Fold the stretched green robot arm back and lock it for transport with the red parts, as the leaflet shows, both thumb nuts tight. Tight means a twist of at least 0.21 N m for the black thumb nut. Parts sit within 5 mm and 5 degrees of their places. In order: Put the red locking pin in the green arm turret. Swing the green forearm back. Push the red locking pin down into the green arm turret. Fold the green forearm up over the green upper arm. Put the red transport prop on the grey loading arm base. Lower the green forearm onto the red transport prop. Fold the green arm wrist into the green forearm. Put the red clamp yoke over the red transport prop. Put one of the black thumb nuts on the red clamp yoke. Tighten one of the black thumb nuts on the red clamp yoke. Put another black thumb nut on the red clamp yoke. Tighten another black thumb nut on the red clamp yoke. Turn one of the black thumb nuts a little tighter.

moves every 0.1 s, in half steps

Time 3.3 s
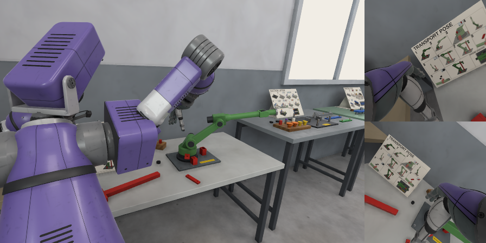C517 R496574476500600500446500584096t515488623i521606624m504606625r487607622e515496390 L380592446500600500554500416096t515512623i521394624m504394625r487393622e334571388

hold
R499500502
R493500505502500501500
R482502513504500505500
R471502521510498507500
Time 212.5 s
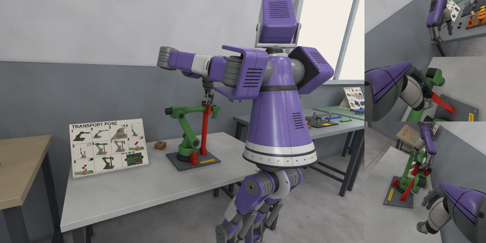C517 R596556576504600501400504498041t515519624i524575625m506575626r490540566e665542536 L546557547500600499483499402032t515477624i524429625m506430625r490458562e485495475

L501500503502390501500r500501504e547494561
L502500501500386500500m500499500
L502500501499382502500e576496579
L502502501499384502500
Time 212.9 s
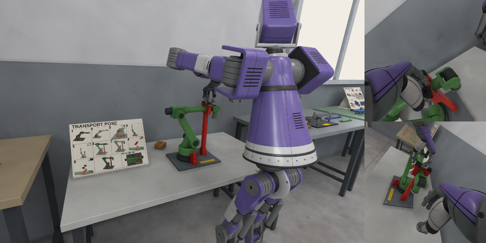C517 R596556576504600501400504498041t515519624i524575625m506575626r490540566e665542536 L546557548501600500549499413033t515477624i524429625m506429625r490459566e496494488

L502500501499384502500e586500568
L503502499497388501500e586480556
L501500498497392501500e587460546
L501500498497402501500e577464534
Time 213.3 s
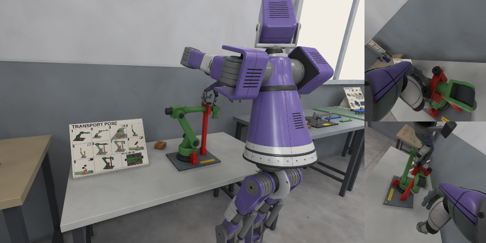C517 R596557576504600501400504498041t515519624i524575625m506575626r490540566e665542536 L546557548501600500599499485034t515477624i524429625m506429625r490459566e513491500

L500496500499410502500e568470525
L500498500499438502500
L502498501500470500500e521496507
L500502500
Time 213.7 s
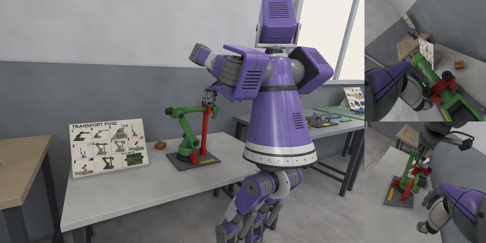C517 R596556576504600501400504498041t515519624i524575625m506575626r490540566e665542536 L546557548500600500595500531034t515477624i524429625m506429625r490459566e522488503

L500500500
hold
hold
L500500500500502500500t500496500i500503500m500503500
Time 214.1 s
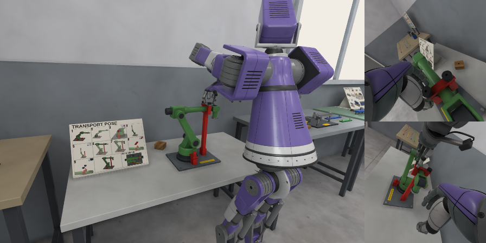C517 R596556576504600501400504498041t515519624i524575625m506575626r490540566e665542536 L546557548500600500595500530033t515477624i524429625m506429625r490459566e523488503

L500500500500506500500t500495500i500505500m500505500
L500500500500512500500t500495500i500505500
L500500500500522500500t500495500i500505500m500505500
L500500500500544500500t500496500i500505500m500505500
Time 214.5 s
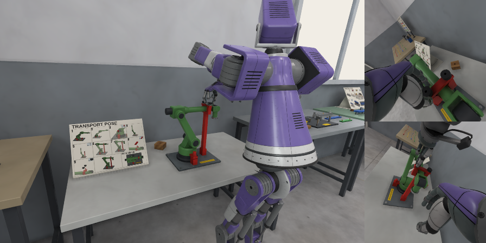C517 R596556576504600501400504498041t515519624i524575625m506575626r490540566e665542536 L546557548500600500598500519023t516472625i524434626m506435625r490459566e521487503

L500500500500564500500t500497499i500502499m500501499
L498500499500582500500t500491497i499504498m500502498r500500498e460470472
L498500499500596500500t501484495i499507498m500505498r500500497
L498498499500604500500t501483495i499508498m500506498
